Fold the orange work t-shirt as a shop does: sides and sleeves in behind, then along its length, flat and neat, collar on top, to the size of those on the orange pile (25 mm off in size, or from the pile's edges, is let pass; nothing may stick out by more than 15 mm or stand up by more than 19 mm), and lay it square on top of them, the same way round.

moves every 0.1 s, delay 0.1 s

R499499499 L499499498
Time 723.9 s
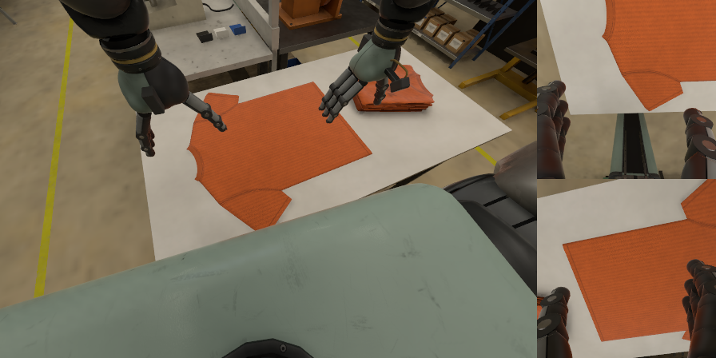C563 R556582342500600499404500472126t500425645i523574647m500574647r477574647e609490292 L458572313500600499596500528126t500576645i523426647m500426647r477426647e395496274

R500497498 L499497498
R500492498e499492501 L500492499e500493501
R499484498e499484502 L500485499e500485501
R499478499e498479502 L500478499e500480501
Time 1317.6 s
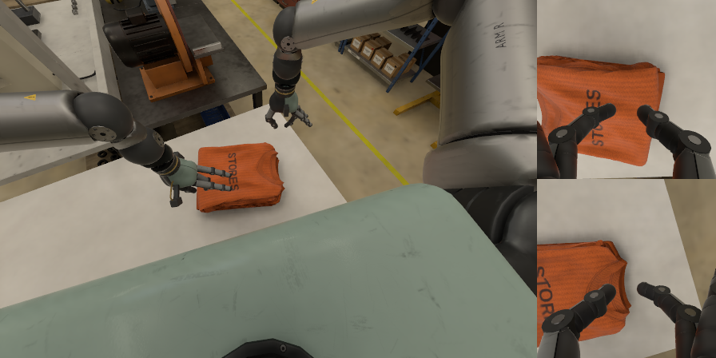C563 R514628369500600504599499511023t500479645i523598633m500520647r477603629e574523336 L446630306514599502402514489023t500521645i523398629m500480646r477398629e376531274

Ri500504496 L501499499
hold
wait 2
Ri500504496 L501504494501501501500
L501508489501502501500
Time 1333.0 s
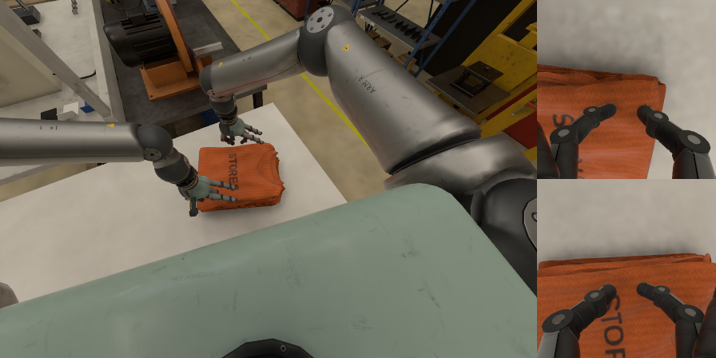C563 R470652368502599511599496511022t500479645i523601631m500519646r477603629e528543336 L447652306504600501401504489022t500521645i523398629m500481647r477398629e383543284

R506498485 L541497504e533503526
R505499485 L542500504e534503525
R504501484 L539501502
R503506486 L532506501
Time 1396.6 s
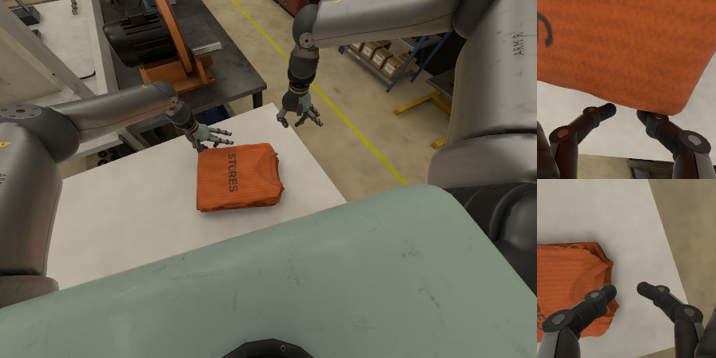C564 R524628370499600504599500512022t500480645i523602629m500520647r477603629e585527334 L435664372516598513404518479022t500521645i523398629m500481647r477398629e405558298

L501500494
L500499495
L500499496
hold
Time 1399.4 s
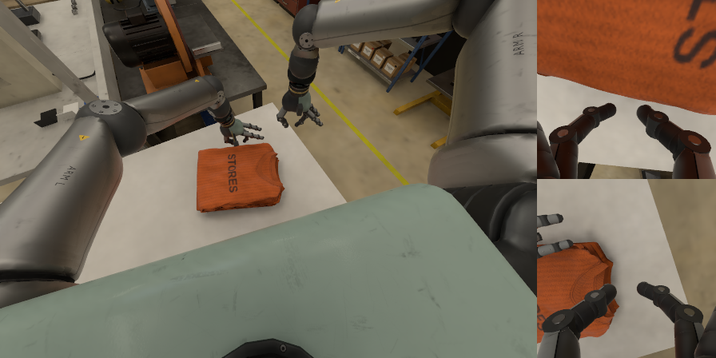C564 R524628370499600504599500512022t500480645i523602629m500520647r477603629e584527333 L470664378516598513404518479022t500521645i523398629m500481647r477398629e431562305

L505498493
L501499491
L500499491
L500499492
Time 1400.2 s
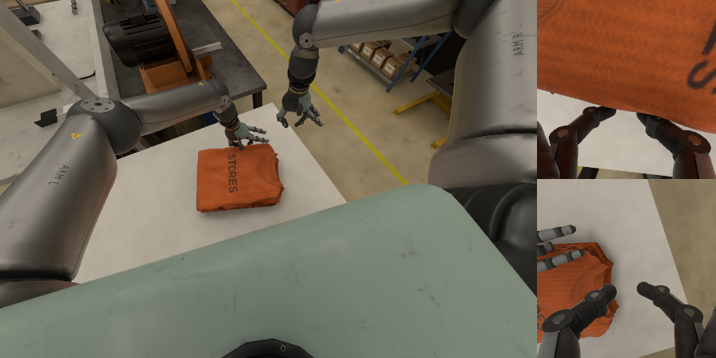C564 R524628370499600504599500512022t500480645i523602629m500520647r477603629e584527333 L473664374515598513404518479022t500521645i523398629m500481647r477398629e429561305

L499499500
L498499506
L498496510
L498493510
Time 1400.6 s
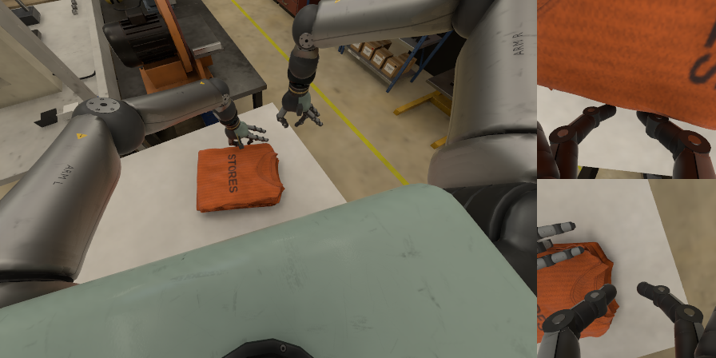C564 R524628370499600504599500512022t500480645i523602629m500520647r477603629e584527334 L473664377516598513404518479022t500521645i523398629m500481647r477398629e432561306

L497485507
L495474502
L495474498
L496486497
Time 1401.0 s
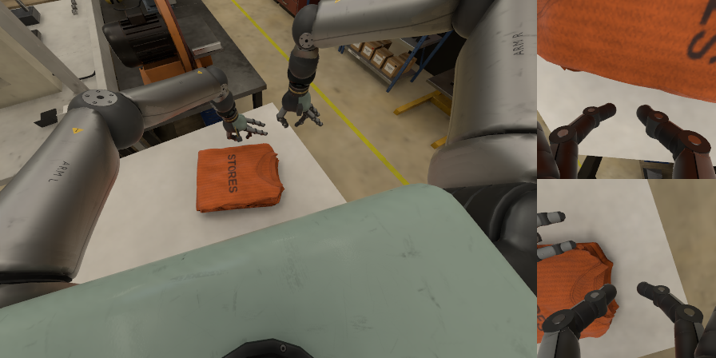C564 R524628370499600504599500512022t500480645i523602629m500520647r477603629e584527333 L472656379516598513404518479022t500521645i523398629m500481647r477398629e432558306

hold
hold
hold
L496490494499501500500
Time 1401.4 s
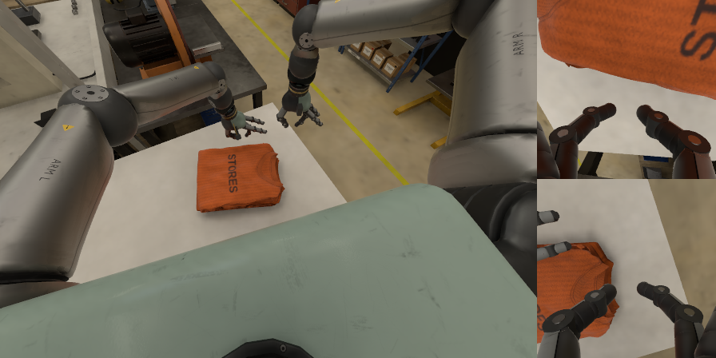C564 R524628370499600504599500512022t500480645i523602629m500520647r477603629e584527333 L472655379516598513404518479022t500521645i523398629m500481647r477398629e430556306

L491480489499501501500
L488474487499502501500
L487475485499502501500
L486478484499502502500
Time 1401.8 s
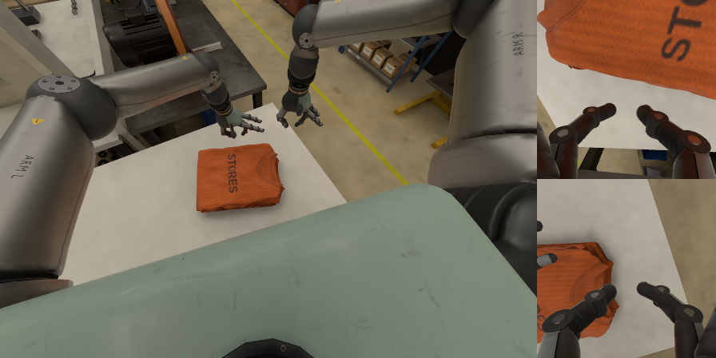C564 R524628370499600504599500512022t500480645i523602629m500520647r477603629e584527333 L468647375515598511403517481022t500521645i523398629m500481647r477398629e424551306

L486482482499503502500
L484486479
L482490477498501500500e475490492
L479492474498501500500
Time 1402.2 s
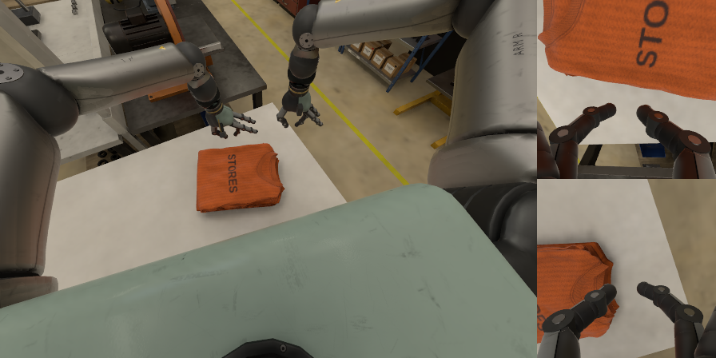C564 R524628370499600504599500512022t500480645i523602629m500520647r477603629e584527333 L461640366513599509402514483022t500521645i523398629m500481647r477398629e411544302

L478492472499502501500
L477493469
L477493467499502500500
L475494466
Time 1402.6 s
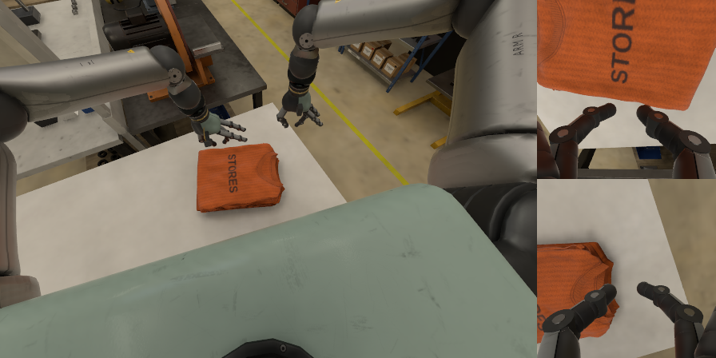C564 R524628370499600504599500512022t500480645i523602629m500520647r477603629e585527334 L451637353512599508402513486022t500521645i523398629m500481647r477398629e396542294

L475495465498501500500
L475496464498502501500e473494478
L475497464e475494477
L475498464499501500500
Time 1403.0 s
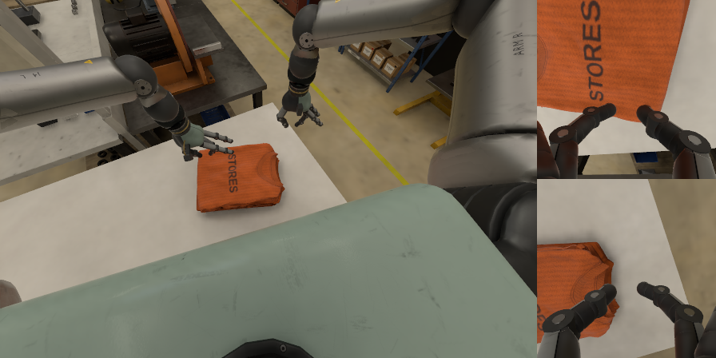C564 R524628370499600504599500512022t500480645i523602629m500520647r477603629e585527334 L442635340512599507402513488022t500521645i523398629m500481647r477398629e386540287

L476498464499501500500
L477499465499501500500
L477500466499501500500
L478500467
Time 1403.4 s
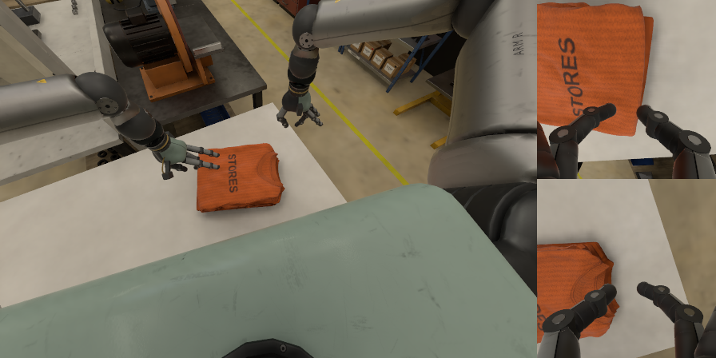C563 R524628370499600504599500512022t500480645i523602629m500520647r477603629e585527334 L431635326512599506401513489022t500521645i523398629m500481647r477398629e375539274

L480500468
L481501469
L482501470e484500470
L482501470500500499500e486500468
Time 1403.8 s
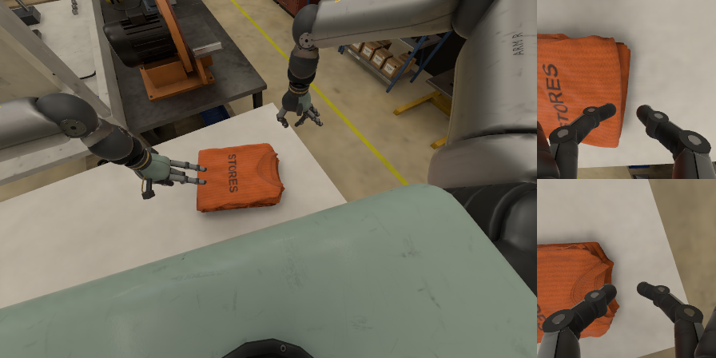C563 R524628370499600504599500512022t500480645i523602629m500520647r477603629e585527334 L422635312512599505401513489022t500521645i523398629m500481647r477398629e366541261

L483502472
L485502474
R501499499 L486502475
L488502477
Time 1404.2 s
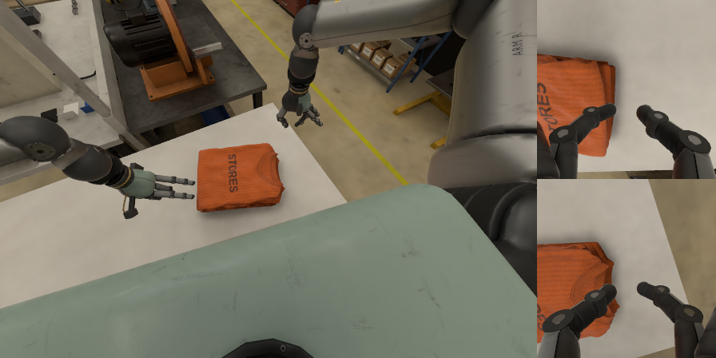C563 R524628370499600504599500512022t500480645i523602629m500520647r477603629e585527334 L415636301513599506402514489022t500521645i523398629m500481647r477398629e360542246

L489502480
L494501488
hold
hold
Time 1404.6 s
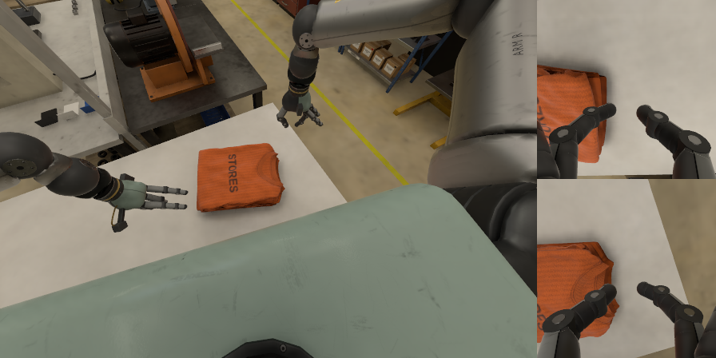C563 R524628370499600504599500512022t500480645i523602629m500520647r477603629e585527334 L411637294513599506402514489022t500521645i523398629m500481647r477398629e358543237

hold
hold
hold
L500499499
L500499500
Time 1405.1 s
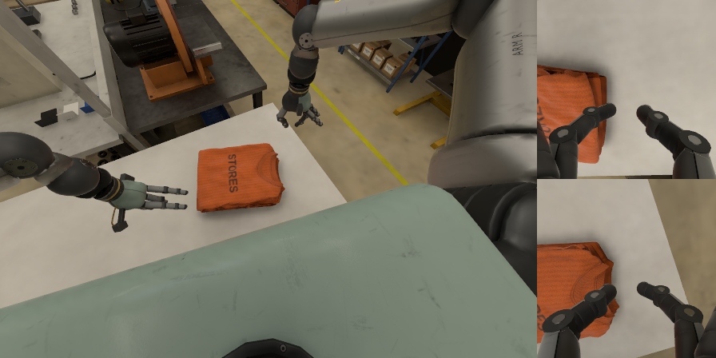C563 R524628370499600504599500512022t500480645i523602629m500520647r477603629e585527334 L411637294513599505402514489022t500521645i523398629m500481647r477398629e358543237

hold
hold
hold
R501499499t500497500m500503499 L501498498t500504500m500496500
R502498498t500493500m500506499 L500497498t500507500m500493500
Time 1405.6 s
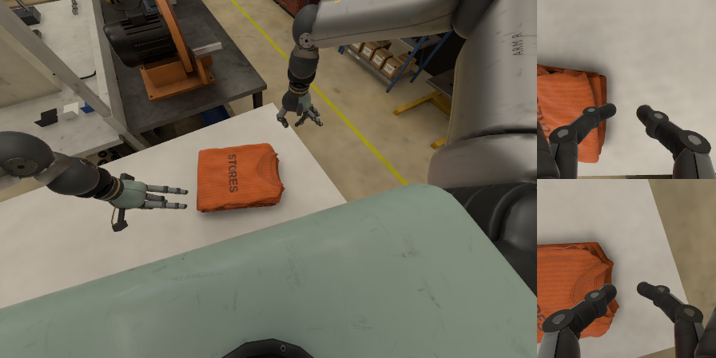C563 R524628370499600504599500512022t500479645i523602629m500520647r477603629e585527334 L411637294513599505402514489022t500521645i523398629m500481647r477398629e358543237

R504496498t500490500m500509499 L498495498t500510500m500490500
R506495498t500488500m500511500 L497494497t500512500m500489500
R508495497t500488500m500512500 L496492496t500512500m500488500
R509494497t500488500m500512500 L495491495t500513500m500488500
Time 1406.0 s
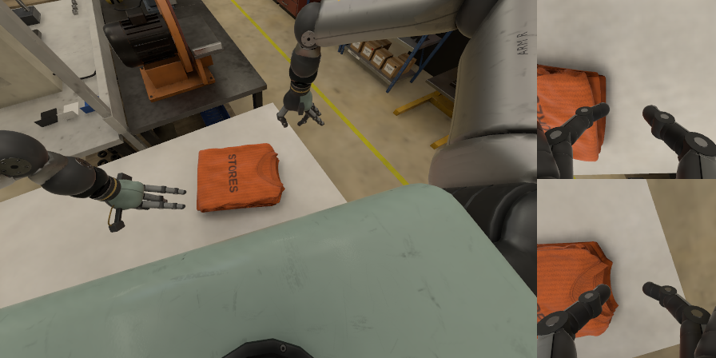C563 R526627370499600504599500512039t500471645i523602629m500528646r477603629e586526333 L410636294513599505402514489040t500529645i523398629m500471647r477398629e357543235

R510493497t500487500m500512500 L495490494t500513500m500488500
R510492496t500487500m500512500 L494489495t500513500m500488500
R510492496t500489500m500510500 L493487495t500510500m500491500
R511492496 L494487494
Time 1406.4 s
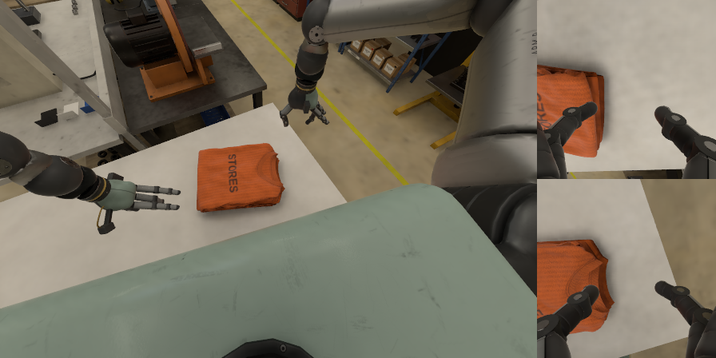C563 R530623369499600504599500512070t500456645i523602629m500543646r477603629e591525331 L407631292513599505402514489072t500545645i523398629m500456647r477398629e357542229

R511492496 L494488494
R511491497 L494488494
R509492497 L494489495
R509493497 L494490496
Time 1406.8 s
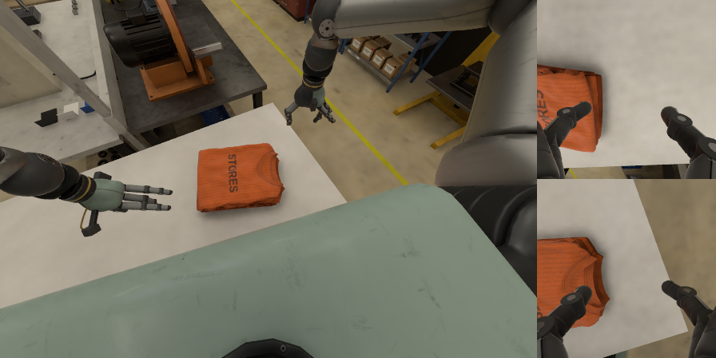C563 R534620368499600504599500512079t500451645i523602629m500548646r477603629e594524329 L404626290514599506402514489079t500549645i523398629m500452647r477398629e356542226

R507494497 L496492497
R506495498 L497494496
R505497498 L498495497
R503498498 L499496498
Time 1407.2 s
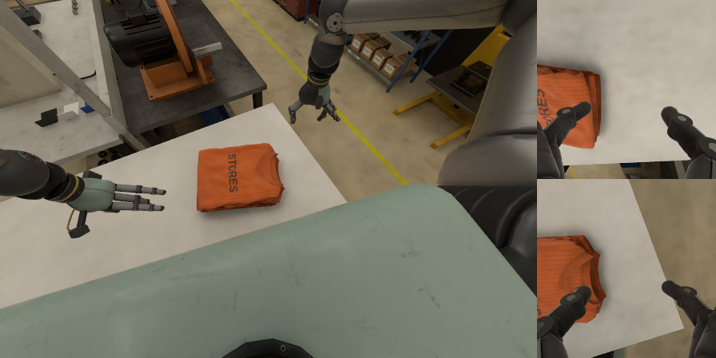C563 R537618367499600504599500512079t500451645i523602629m500548646r477603629e597523328 L402623289514599505402514489079t500549645i523398629m500452647r477398629e356541223

hold
hold
hold
hold
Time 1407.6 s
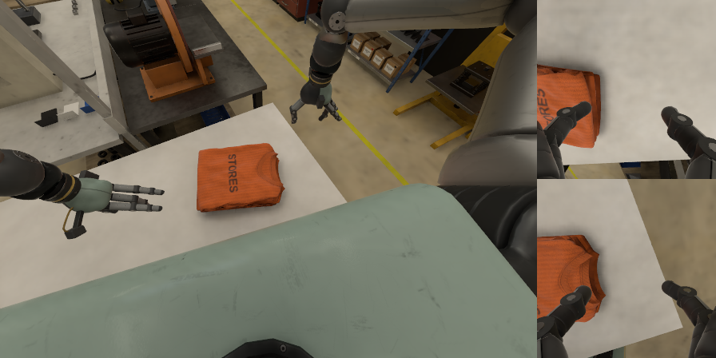C563 R537618367499600504599500512079t500451645i523602629m500548646r477603629e598523327 L402622288514599505402514489079t500549645i523398629m500452647r477398629e356541222

hold
hold
hold
hold
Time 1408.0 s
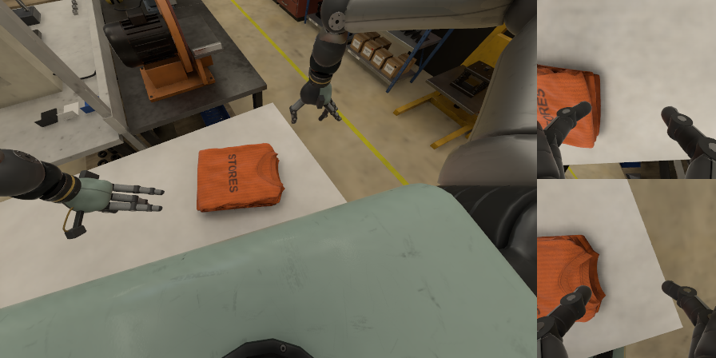C563 R537618367499600504599500512079t500451645i523602629m500548646r477603629e598523327 L402622288514599505402514489079t500549645i523398629m500452647r477398629e356541222

hold
hold
hold
hold
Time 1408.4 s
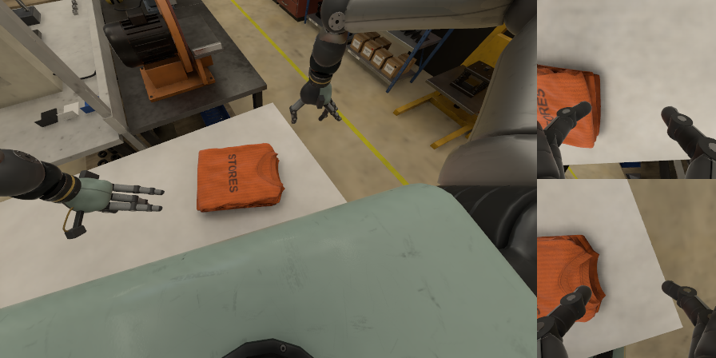C563 R537618367499600504599500512079t500451645i523602629m500548646r477603629e598523327 L402622288514599505402514489079t500549645i523398629m500452647r477398629e356541222

done
